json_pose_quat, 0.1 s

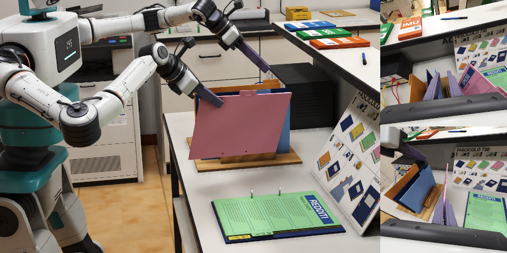R 570 -17 274, 57 52 -64, 48 -84 -26, 4. L 695 204 320, 69 11 -71, 16 -99 -1, 24. Base. Camera 745 -1694 786, -14 93 -33, 99 14 -4
{"right": {"position": [0.570, -0.017, 0.274], "rotation": [0.220, -0.887, -0.180, -0.364], "gripper": 0.004}, "left": {"position": [0.695, 0.204, 0.320], "rotation": [0.033, -0.923, -0.071, -0.376], "gripper": 0.024}, "base": [0.000, 0.000, 0.000]}

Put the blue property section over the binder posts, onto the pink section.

{"right": {"position": [0.591, -0.051, 0.251], "rotation": [0.283, -0.883, -0.131, -0.352], "gripper": 0.000}, "left": {"position": [0.690, 0.224, 0.289], "rotation": [0.003, -0.923, -0.004, -0.385]}}
